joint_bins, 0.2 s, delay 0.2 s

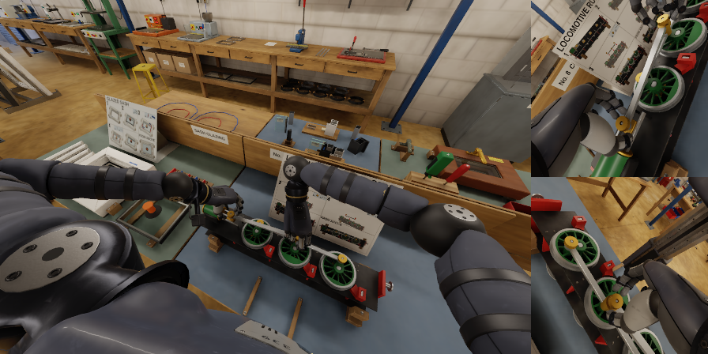R joints 75 -4 -96 74 105 -106 -129, 381 46 181, 0 -1 -100, -86 -51 1, 31, tips 15 24 124, 24 70 125, 6 69 125, -10 41 66, -22 39 59. L joints 73 93 -106 136 49 -32 25, 349 286 181, 0 0 -100, -83 56 0, 31, tips 16 -24 124, 24 -69 125, 6 -69 125, -10 -40 66, -21 -39 59. Torso joints 850. Base. Camera 121 35 720, 60 30 -74, 45 -89 0

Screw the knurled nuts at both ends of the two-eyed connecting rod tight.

128 127 128 126 128 128 127 47 128 130 128 128 126 128 128 126 128 128 128 128 128 128 128 128 127 128 127 129 128 127 58 129 129 128 127 127 128 128 128 128 128 128 128 128 128 128 128 128 128 128
